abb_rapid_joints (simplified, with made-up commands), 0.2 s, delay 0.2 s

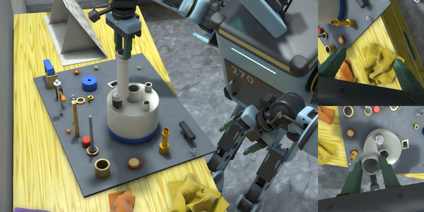R joints 146 43 -93 93 -65 107 58, 476 -245 1207, 1 1 -100, -10 -100 -1, 34. L joints 111 58 -78 143 89 -66 106, 343 112 1031, 16 -50 -85, -27 81 -53, 90. Torso joints 434. Base. Camera 1127 541 1911, -54 -52 -67, -73 68 6
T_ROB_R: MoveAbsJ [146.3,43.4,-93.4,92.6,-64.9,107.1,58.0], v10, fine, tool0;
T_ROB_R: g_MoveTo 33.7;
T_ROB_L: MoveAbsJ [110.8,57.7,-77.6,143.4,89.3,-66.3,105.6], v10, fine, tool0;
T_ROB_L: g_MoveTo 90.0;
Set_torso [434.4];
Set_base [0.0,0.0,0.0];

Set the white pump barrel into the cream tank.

T_ROB_R: MoveAbsJ [149.3,54.0,-92.0,106.9,-61.1,108.6,61.6], v300, fine, tool0;
T_ROB_R: g_MoveTo 0.2;
T_ROB_L: MoveAbsJ [110.7,57.8,-77.7,143.3,89.3,-66.3,105.4], v10, fine, tool0;
Set_base [-0.1,-0.1,0.0];
